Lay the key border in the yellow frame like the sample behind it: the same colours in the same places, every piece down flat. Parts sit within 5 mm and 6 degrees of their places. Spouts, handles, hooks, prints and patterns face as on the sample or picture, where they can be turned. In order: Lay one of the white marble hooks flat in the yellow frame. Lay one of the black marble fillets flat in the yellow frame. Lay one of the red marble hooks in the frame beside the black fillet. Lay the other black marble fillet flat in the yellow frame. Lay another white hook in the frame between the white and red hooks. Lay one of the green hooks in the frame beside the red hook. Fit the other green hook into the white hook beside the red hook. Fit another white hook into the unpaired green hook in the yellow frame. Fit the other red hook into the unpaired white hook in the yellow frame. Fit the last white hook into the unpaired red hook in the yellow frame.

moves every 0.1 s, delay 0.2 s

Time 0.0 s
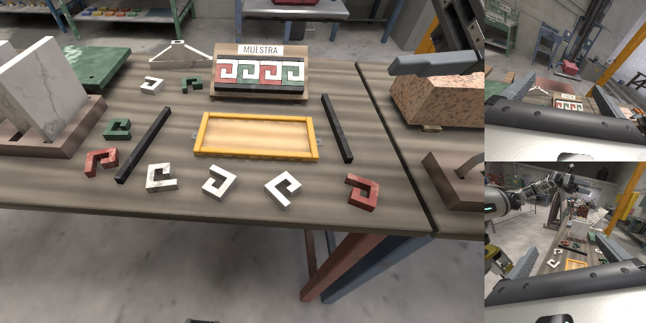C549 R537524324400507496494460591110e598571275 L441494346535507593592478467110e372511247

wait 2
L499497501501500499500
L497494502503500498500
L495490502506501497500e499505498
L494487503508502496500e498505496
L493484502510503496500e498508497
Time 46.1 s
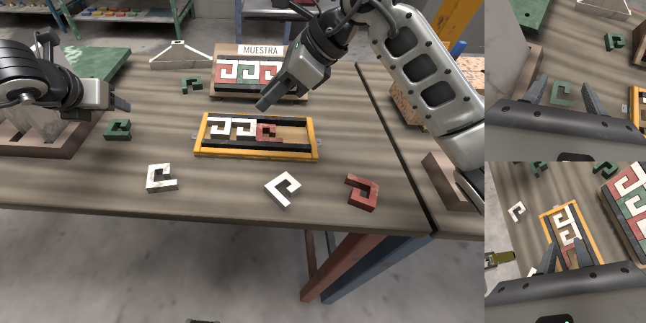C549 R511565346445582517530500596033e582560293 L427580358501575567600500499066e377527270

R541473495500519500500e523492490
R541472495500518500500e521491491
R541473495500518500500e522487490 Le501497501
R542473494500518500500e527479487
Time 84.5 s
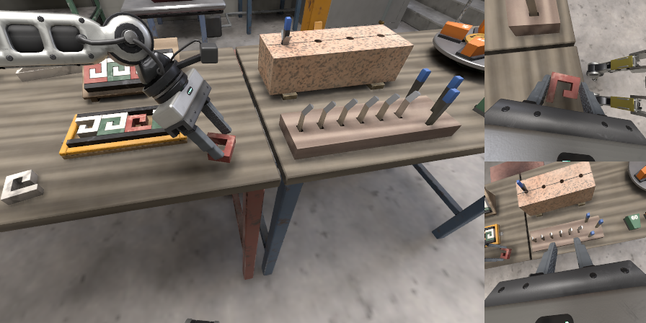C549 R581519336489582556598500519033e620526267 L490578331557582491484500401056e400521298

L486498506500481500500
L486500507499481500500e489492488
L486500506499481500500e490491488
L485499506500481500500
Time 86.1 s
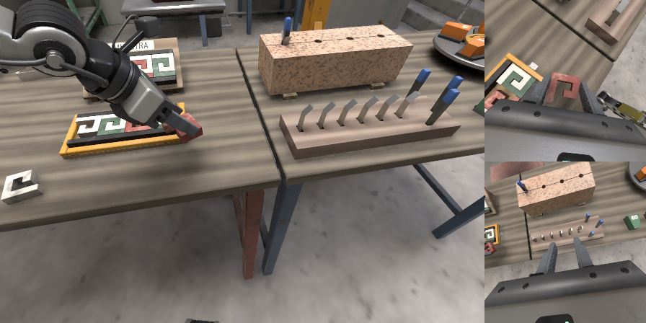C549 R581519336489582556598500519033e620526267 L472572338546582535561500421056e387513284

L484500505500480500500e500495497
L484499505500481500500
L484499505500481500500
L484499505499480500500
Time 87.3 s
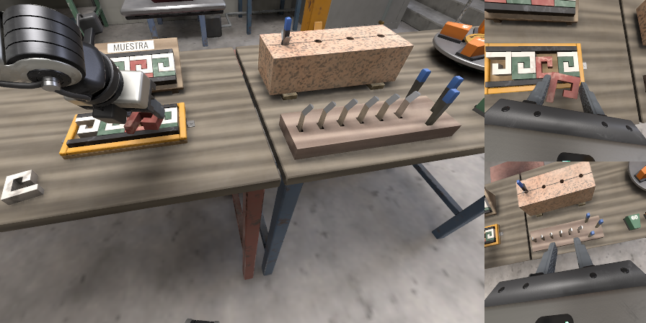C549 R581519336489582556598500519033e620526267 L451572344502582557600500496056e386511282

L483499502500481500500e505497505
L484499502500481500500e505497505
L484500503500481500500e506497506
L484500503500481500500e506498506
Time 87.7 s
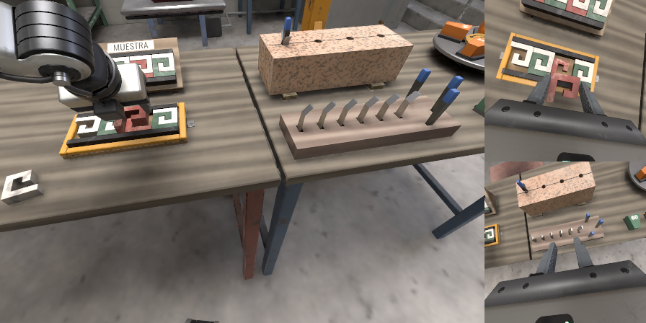C549 R581519336489582556598500519033e620526267 L443572346484582555596500529056e389509285

L483499502500481500500e506498506
L484499501500481500500e506498506
L484500502500481500500e506498506
L484500502500481501500
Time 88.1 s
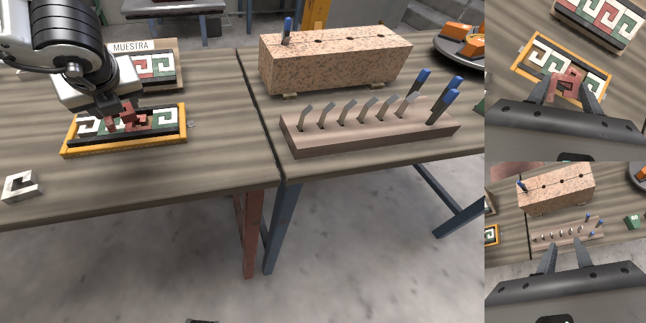C549 R581519336489582556598500519033e620526267 L437572347471582549586499551056e391509287

L484499501500481501500
L485499501500481500500
L485499501500481500500
L484499501500481500500
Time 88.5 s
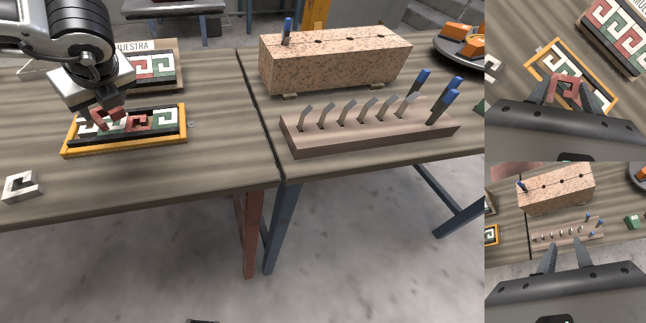C549 R581519336489582556598500519033e620526267 L429572347456582537565500576056e394508290

L484500501500481500500
L485500501500481500500
L486499501500481500500
L486499501500481500500e506497504
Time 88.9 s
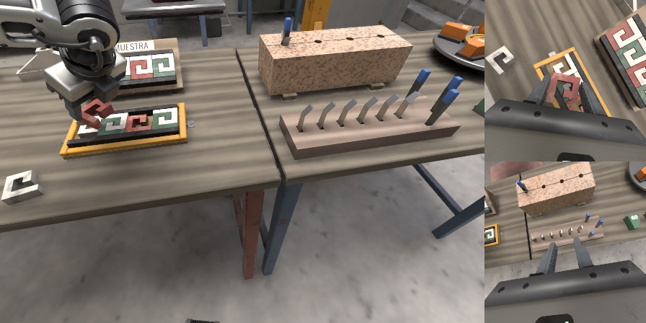C549 R581519336489582556598500519033e620526267 L423572348449582525544500590056e395509291

L485499500500481500500e506500505
L485499500500481500500e505502505
L486499500500481500500e505502505
L486500501500481501500
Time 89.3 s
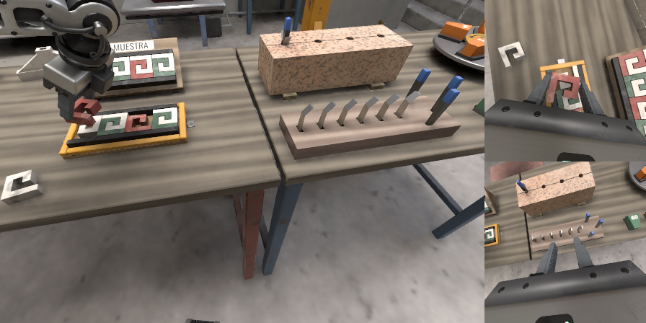C549 R581519336489582556598500519033e620526267 L416571348444582507513500599056e398509294

L487502501500482501500
L488506500500483500500
L492515500500489500500
L497523500500495500500
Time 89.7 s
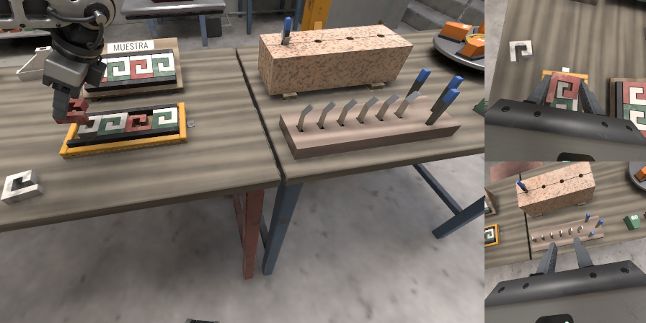C549 R581519336489582556598500519033e620526267 L411572348443582493488500599056e400510296

L500521500
L500514500
L500506500
hold
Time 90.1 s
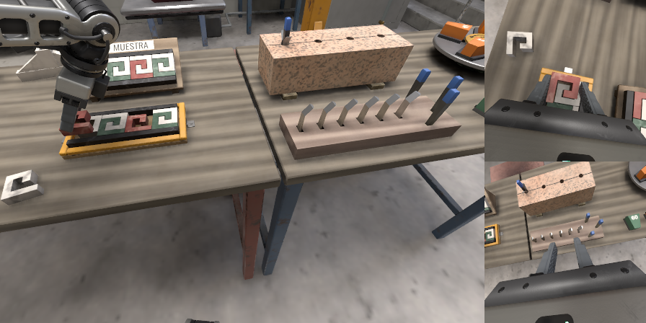C549 R581519336489582556598500519033e620526267 L409581348444582489481500598056e401515298

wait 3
L501500501
L502500502
hold
hold
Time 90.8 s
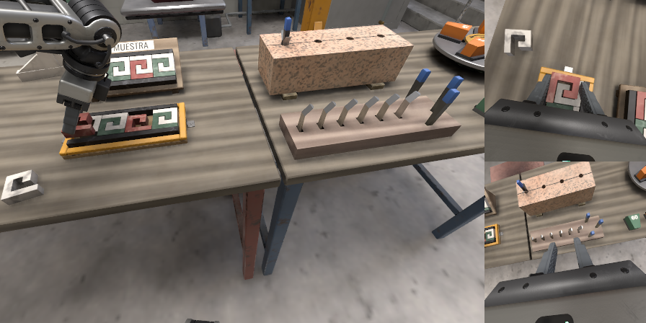C549 R581519336489582556598500519033e620526267 L410581349444582489481500598056e401515298

L500502500
L500504500
L500506500
L500507500
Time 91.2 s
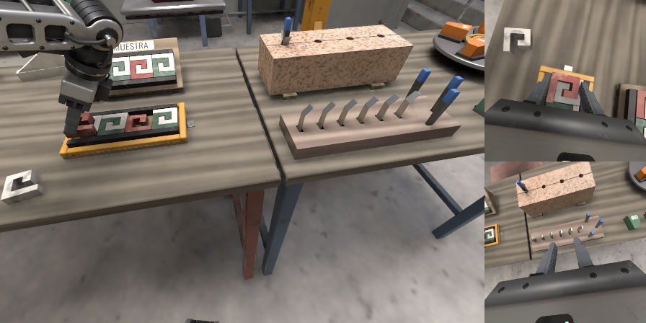C549 R581519336489582556598500519033e620526267 L410582349444582489481500598056e401515298

L500506500
L500505500
L500503500
hold
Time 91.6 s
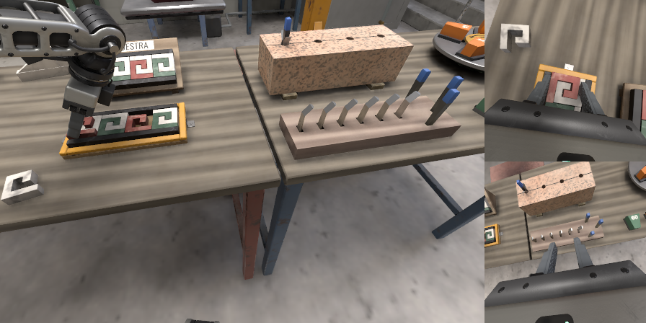C549 R581519336489582556598500519033e620526267 L410585349444582489481500598056e401517299

hold
L500500500500500500510
L500500500500500500507
hold
hold
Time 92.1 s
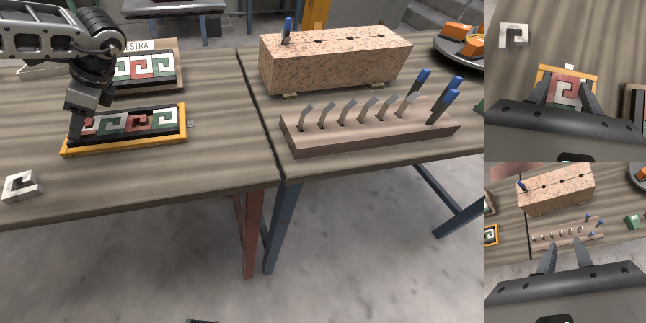C549 R581519336489582556598500519033e620526267 L410585349444582489481500598066e401517299

L500498500
L499488499
L498478496500499500518
L492475481500496500500
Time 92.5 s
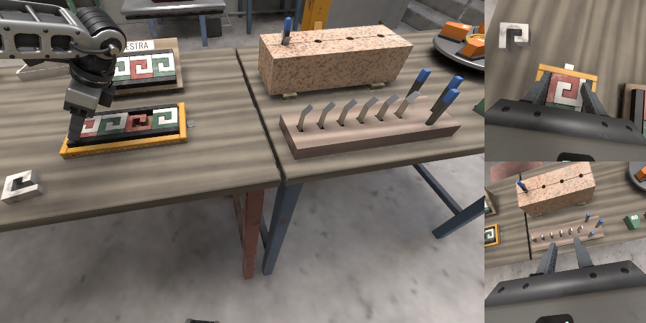C549 R581519336489582556598500519033e620526267 L410584349444582489481500598063e401516298

L484478465500493500500
L478487454500492500500e468492467
L477495450500491500500e467500464
L477499449500490500500e468507462
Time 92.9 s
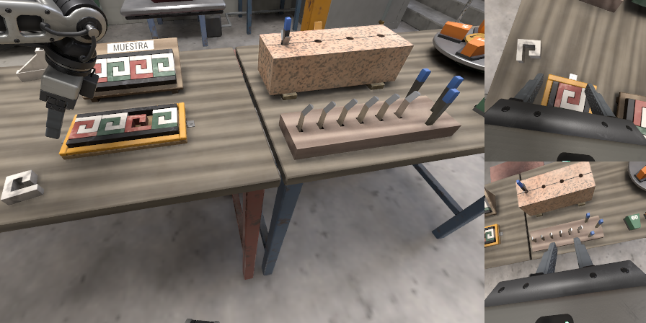C549 R581519336489582556598500519033e620526267 L406575341445582486476500597081e395513292

L478501452500491500500
L483509463499493500500
L489518476499495500500
L494519489
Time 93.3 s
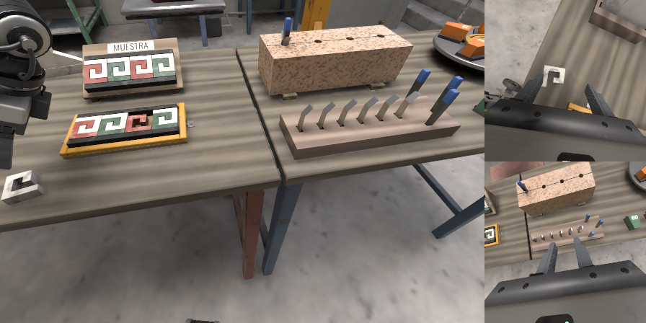C549 R581519336489582556598500519033e620526267 L397574320447582480463499593081e381515276

L498514496
L500507500
L500503500
hold
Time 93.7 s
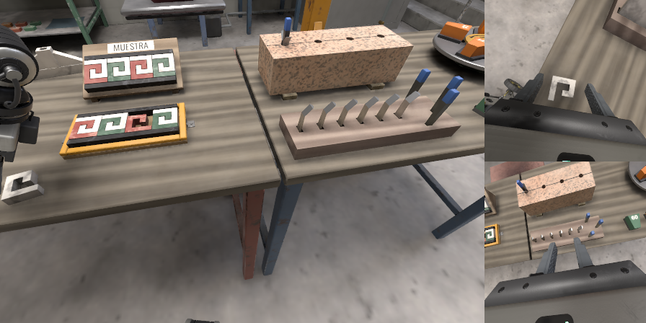C549 R581519336489582556598500519033e620526267 L393581313448582477459500591081e378519272

L500500500
hold
hold
L500507500
L499513500
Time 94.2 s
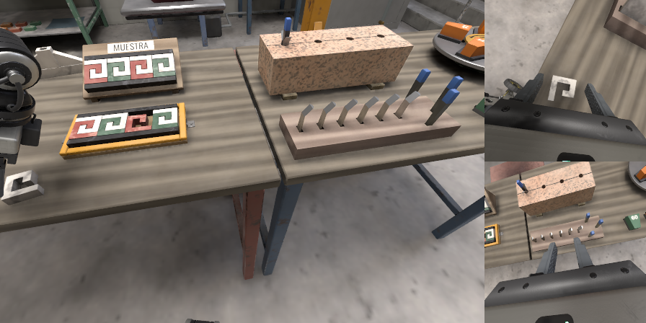C549 R581519336489582556598500519033e620526267 L393582313448582477459500591081e378519272

L499516500
L500515500
L500511501
L500506500
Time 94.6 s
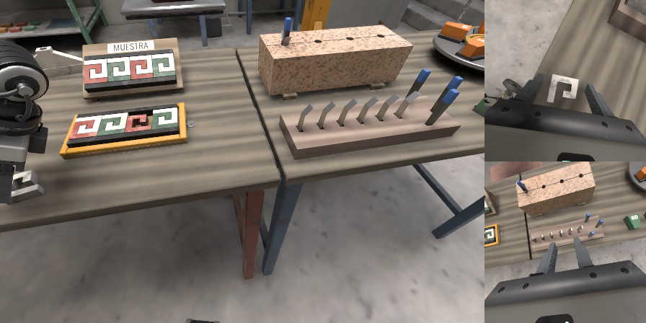C549 R581519336489582556598500519033e620526267 L393587313448582477459500591081e378520273

L500503500
hold
hold
L500499500500499500460
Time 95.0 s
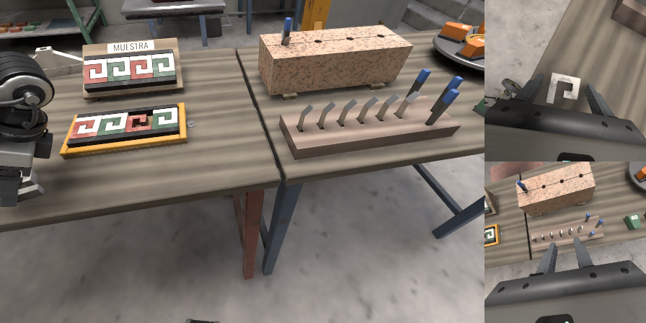C549 R581519336489582556598500519033e620526267 L393590313448582477459500591081e379521273

L500499500500499500460
L500500500500500500460
L500500500500501500490
L500498500500500500490
